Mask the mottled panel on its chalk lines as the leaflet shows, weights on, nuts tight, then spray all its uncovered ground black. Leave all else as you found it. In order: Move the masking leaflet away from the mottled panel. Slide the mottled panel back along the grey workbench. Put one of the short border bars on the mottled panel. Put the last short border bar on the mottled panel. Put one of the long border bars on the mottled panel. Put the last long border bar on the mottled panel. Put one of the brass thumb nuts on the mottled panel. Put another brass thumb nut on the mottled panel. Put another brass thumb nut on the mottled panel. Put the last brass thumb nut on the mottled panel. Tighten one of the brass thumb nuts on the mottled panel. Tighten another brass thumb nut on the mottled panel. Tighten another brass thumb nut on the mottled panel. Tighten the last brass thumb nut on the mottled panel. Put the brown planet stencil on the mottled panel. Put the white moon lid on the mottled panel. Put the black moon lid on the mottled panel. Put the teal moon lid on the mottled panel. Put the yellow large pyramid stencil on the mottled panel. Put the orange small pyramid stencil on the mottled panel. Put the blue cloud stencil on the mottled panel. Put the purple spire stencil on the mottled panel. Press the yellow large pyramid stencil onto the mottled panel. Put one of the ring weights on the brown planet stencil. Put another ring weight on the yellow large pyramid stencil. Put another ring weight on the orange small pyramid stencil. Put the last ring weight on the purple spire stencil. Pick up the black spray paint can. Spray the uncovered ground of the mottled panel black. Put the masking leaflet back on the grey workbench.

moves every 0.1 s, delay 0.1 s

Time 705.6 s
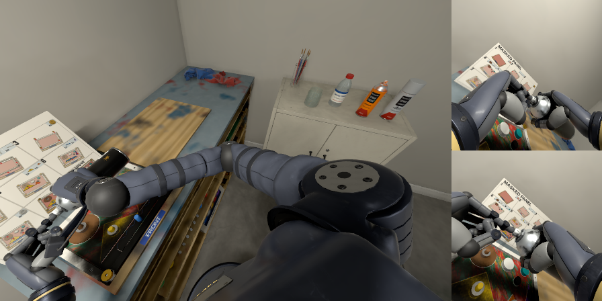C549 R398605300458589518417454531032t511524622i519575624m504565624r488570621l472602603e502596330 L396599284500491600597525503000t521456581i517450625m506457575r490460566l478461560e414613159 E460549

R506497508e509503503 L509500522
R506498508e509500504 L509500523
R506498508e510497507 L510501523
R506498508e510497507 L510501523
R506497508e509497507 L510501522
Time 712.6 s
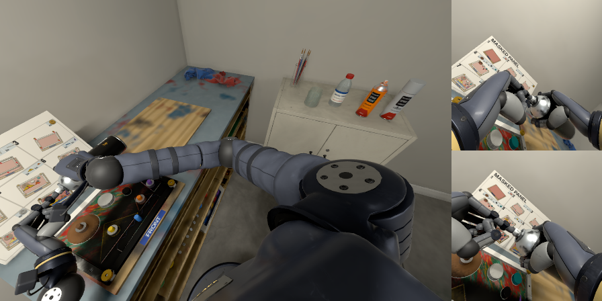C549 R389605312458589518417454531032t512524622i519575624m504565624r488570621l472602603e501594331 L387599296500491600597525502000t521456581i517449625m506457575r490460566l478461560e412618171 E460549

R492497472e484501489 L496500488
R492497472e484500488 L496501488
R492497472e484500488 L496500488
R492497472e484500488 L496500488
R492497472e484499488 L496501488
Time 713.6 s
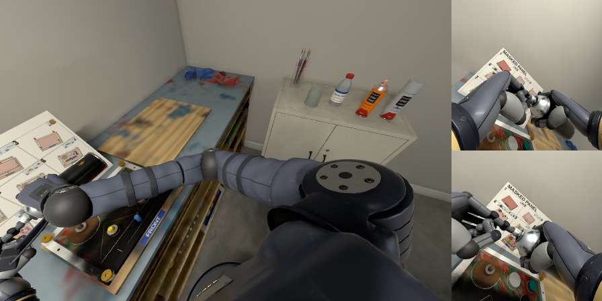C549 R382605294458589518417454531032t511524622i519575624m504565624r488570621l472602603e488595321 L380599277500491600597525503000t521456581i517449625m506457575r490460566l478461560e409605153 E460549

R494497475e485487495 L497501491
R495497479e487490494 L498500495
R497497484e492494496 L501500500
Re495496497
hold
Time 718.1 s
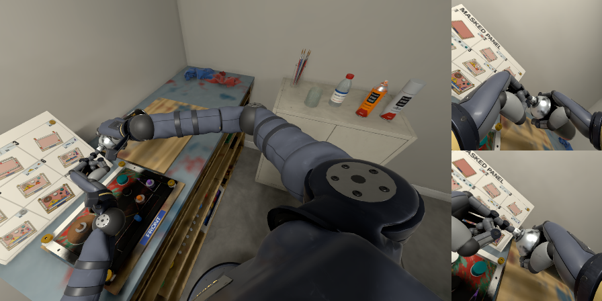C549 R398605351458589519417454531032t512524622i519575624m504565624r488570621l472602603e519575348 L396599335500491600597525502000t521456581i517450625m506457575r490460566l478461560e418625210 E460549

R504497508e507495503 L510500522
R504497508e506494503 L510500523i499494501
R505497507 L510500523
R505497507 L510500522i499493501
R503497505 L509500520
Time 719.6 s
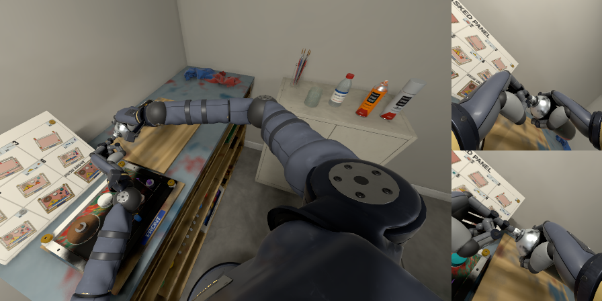C549 R403605366458589518417454531032t512524622i519575624m504565624r488570621l472602603e524571350 L400599350500491600597525502000t521456581i517449625m506457575r490460566l478461560e422623225 E460549

R484498484 L490501501
R490497476 L496500493
R492496472 L498499489e493500489
R491496471 L497499488i499493501
R489497472 L495500488
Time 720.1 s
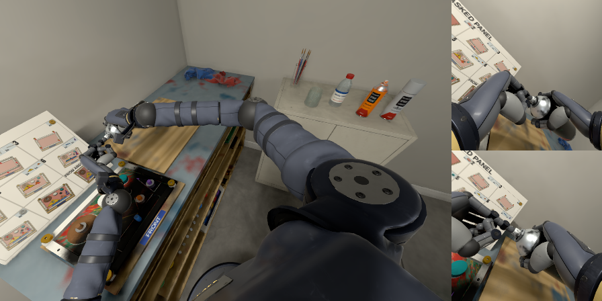C549 R396605363458589518417454531032t512524622i519575624m504565624r488570621l472602603e517572349 L394599347500491600597525502000t521456581i517450625m506457575r490460566l478461560e418622222 E460549

R489498472 L495501488
R490498472 L496501488
R491497472e489502496 L496500488i499493501
R491496472e489501496 L496500488
R490496472e488501496 L496500488
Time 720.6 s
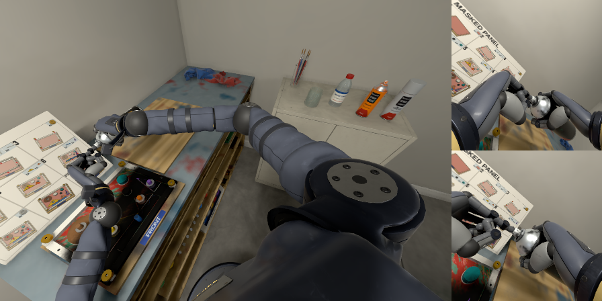C549 R393605354458589518417454532032t512524622i519575624m504565624r488570621l472602603e514574347 L390599337500491600597525502000t521456581i517449625m506457575r490460566l478461560e416623213 E460549

R490497471 L496500488
R490497472 L495500488
R491497472 L496500488i499494501
R491497471 L496501488i499494501
R491497471 L496500488
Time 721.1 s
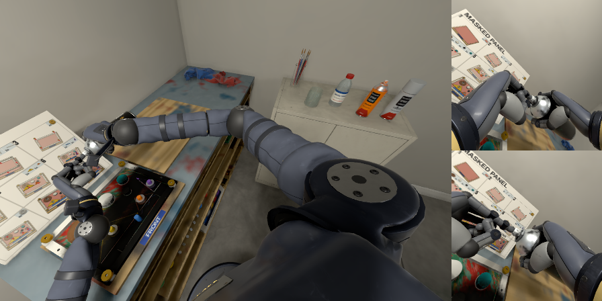C549 R389605344458589519417454531032t512524622i519575624m504565624r488570621l472602603e509576345 L387599328500491600597525502000t521456581i517449625m506457575r490460566l478461560e413623203 E460549

R491497472 L496500488
R491497472 L496500489i499495501
R491497472 L496501489
R491497471 L496500488
R491497471e486500493 L496500488
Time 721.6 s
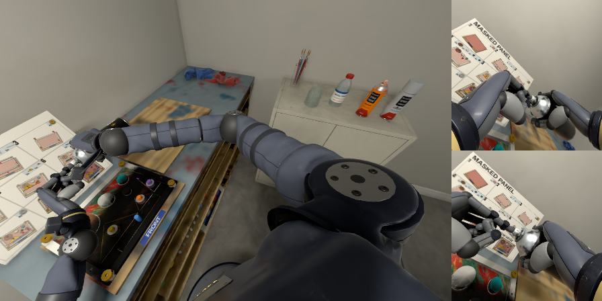C549 R385605335458589519417454531032t512524622i519575624m504565624r488570621l472602603e504578342 L383599319500491600597525502000t521456581i517449625m506457575r490460566l478461560e411622194 E460549

R491497471e486501492 L496501488
R491497472e487501492 L496500488
R491497471e487500492 L496500488
R491497472e486500491 L496500489
R491497472e486501491 L496500488i499496500
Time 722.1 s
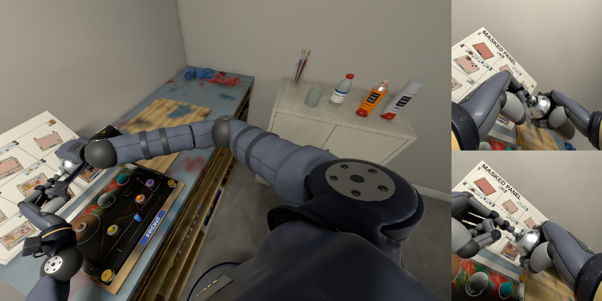C549 R381605326458589518417454531032t512524622i519575624m504565624r488570621l472602603e498579338 L379599309500491600597525503000t521456581i517449625m506457575r490460566l478461560e409620184 E460549

R492497471e485501490 L496501488
R492498471e486501490 L496501488
R492497472e486500490 L496500488
R492497472e485500489 L497501488e495492487
R492497472e485500488 L497500488
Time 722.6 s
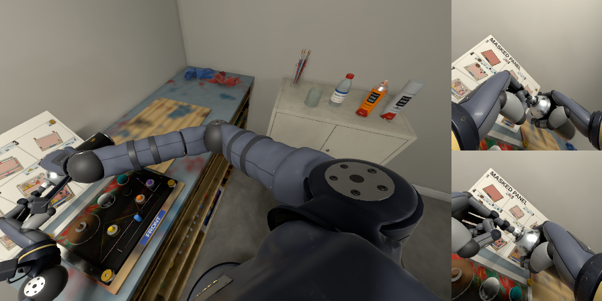C549 R378605316458589519417454531032t512524622i519575624m504565624r488570621l472602603e492580334 L375599300500491600597525503000t521456581i517449625m506457575r490460566l478461560e408617175 E460549

R491497471e485500488 L496500488
R492498471e485499488 L496501488
R492497472e486499488 L496501488
R492497472e486499487 L496500489
R492497472e486499487 L496500489
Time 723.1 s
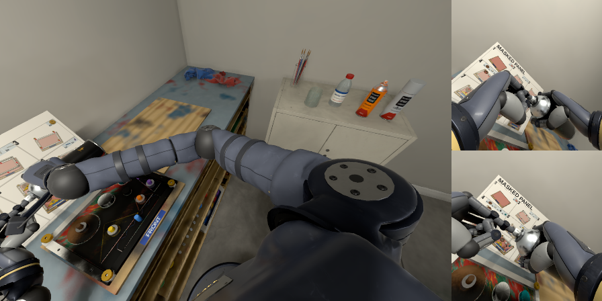C549 R374605307458589518417454531032t512524622i519575624m504565624r488570621l472602603e486581329 L372599290500491600597525503000t521456581i517449625m506457575r490460566l478461560e406611166 E460549

R492497471e485494488 L496500488i499497500
R492497471e484488490 L497501488
R492497472e483483491 L497500488
R492497472e484482491 L496500488
R493497473e485486489 L497500490
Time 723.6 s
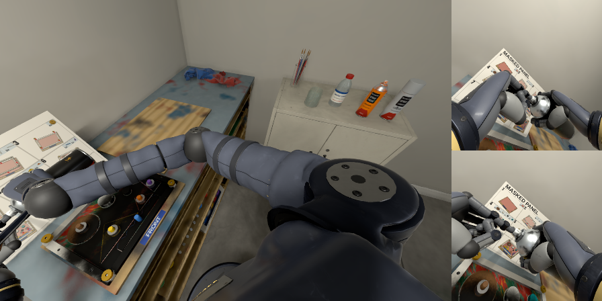C549 R370605297458589518417454531032t511524622i519575624m504565624r488570621l472602603e480577324 L368599281500491600597525503000t521456581i517449625m506457575r490460566l478461560e406606158 E460549

R494497475e487492488 L498500492
R496497480e492497491 L500500497
Re494499493 L502500502
hold
hold
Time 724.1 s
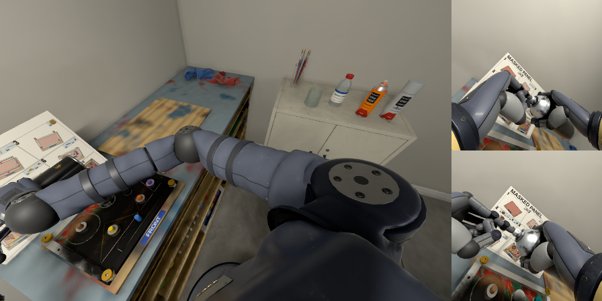C549 R368605292458589519417454531032t511524622i519575624m504565624r488570621l472602603e476574321 L366599276500491600597525503000t521456581i517449625m506457575r490460566l478461560e405601153 E460549

hold
R489497493 L492500510
R480497498 L484500515
R485497500e492492493 L490500518
R497497501e499494501 L501501518
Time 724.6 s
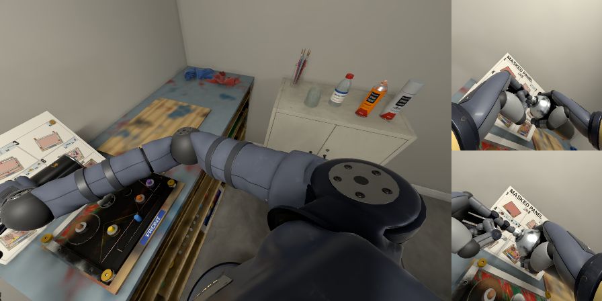C549 R364605294458589519417454531032t511524622i519575624m504565624r488570621l472602603e474574319 L361599277500491600597525503000t521456581i517449625m506457575r490460566l478461560e404602155 E460549

R505496503e504497506 L509500520
R508496505e506498508 L513499522
R507497506e506498508 L512500523i499497500
R505497506e506497508 L510501523
R504498506e506496508 L509501523
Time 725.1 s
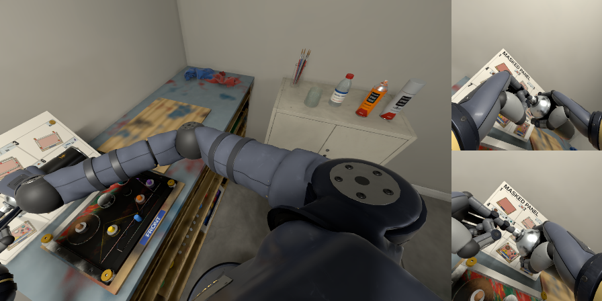C549 R365605302458589519417454531032t511524622i519575624m504565624r488570621l472602603e477573324 L363599285500491600597525503000t521456581i517449625m506457575r490460566l478461560e404607162 E460549

R505497506 L510501523i499497500
R506497506 L511500523
R507496506 L512500523i499496500
R506497506 L511500523
R505497506 L510501523
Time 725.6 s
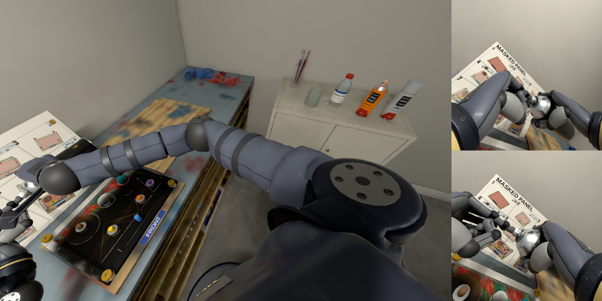C549 R369605311458589519417454531032t511524622i519575624m504565624r488570621l472602603e483572330 L367599295500491600597525503000t521456581i517450625m506457575r490460566l478461560e405612171 E460549

R505497506 L510501523
R506497506 L511500523
R506497506e507495507 L512500523
R505497506e506495506 L511500523
R505497506e507496506 L511501523
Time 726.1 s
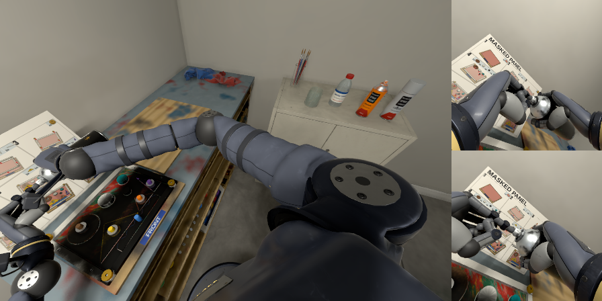C549 R373605320458589519417454531032t512524622i519575624m504565624r488570621l472602603e489572335 L370599304500491600597525503000t521456581i517450625m506457575r490460566l478461560e406616180 E460549

R505497506e507497506 L510501523
R505497506e507496506 L510500523
R505497506e506496505 L511500524i499495501
R505497506e506496505 L511500523
R505497506e506496505 L511501523
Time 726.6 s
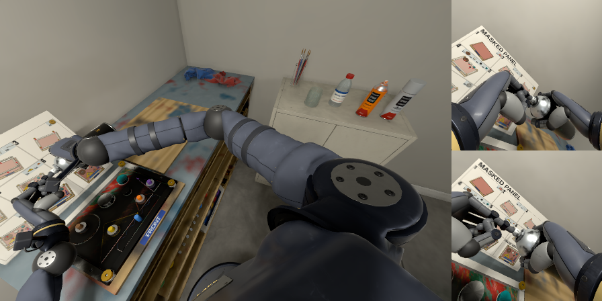C549 R376605330458589519417454531032t512524622i519575624m504565624r488570621l472602603e494571339 L374599313500491600597525503000t521456581i517450625m506457575r490460566l478461560e407619189 E460549

R505497506e507497505 L511500523
R505497506e507495505 L510500523
R505497506 L511501523
R505497506 L511500523
R505497506 L511500523
